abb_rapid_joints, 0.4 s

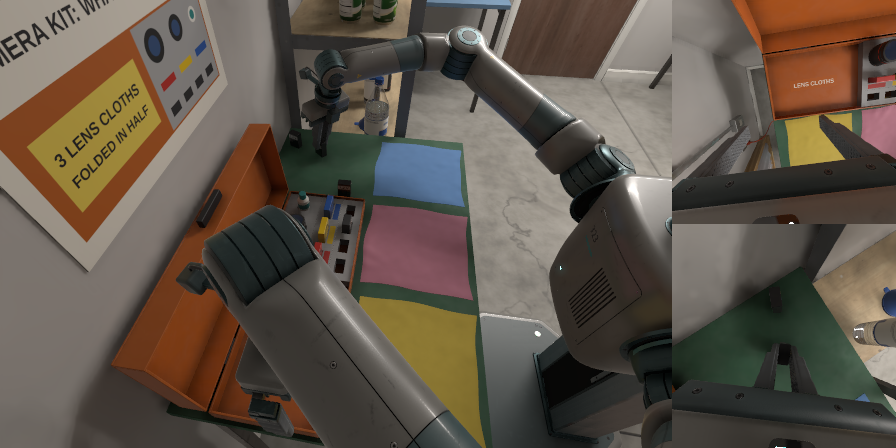R joints 115 44 -114 76 -86 84 -109, 738 -432 854, 19 -18 -97, -67 -75 0, 19. L joints 130 37 -110 81 -60 101 -139, 622 282 1019, 0 0 -100, 0 -100 0, 128. Torso joints 462. Base. Camera 535 423 1503, 12 -64 -76, -99 -16 -2
T_ROB_R: MoveAbsJ [115.2,44.2,-114.1,76.3,-85.8,83.6,-109.2], vmax, fine, tool0;
T_ROB_R: g_MoveTo 19.5;
T_ROB_L: MoveAbsJ [130.3,37.4,-109.9,81.1,-60.2,100.8,-139.1], vmax, fine, tool0;
T_ROB_L: g_MoveTo 128.0;
Set_torso [461.9];
Set_base [0.0,0.0,0.0];

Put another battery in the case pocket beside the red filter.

T_ROB_R: MoveAbsJ [118.9,42.6,-113.0,73.4,-83.6,88.2,-110.5], vmax, fine, tool0;
T_ROB_R: g_MoveTo 16.7;
T_ROB_L: MoveAbsJ [130.3,37.5,-109.9,81.2,-60.2,100.7,-139.0], vmax, fine, tool0;
Set_base [-0.1,-0.1,0.0];
